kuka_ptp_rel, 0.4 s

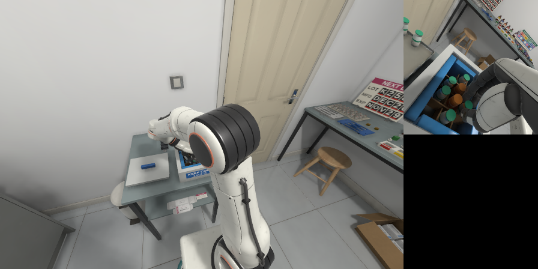R joints -23 16 110 -63 96 98, 506 50 93, -10 -5 -99, -2 -100 5, 11, tips 21 49 176, 34 82 178, 9 81 177, -15 61 80, -31 60 72. Torso joints 494. Base. Camera 23 135 709, 73 -20 -65, -26 -97 0

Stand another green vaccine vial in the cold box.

PTP_REL {A1 -0.01, A2 0.23, A3 0.13, A4 0.14, A5 -0.39, A6 0.38}
GRIP(13.4)
SET_thumb({thumb_x -1.7, thumb_y -10.7, thumb_z 2.8})
SET_index({index_x 1.3, index_y 7.3, index_z 1.8})
SET_middle({middle_x 0.2, middle_y 4.0, middle_z 1.3})
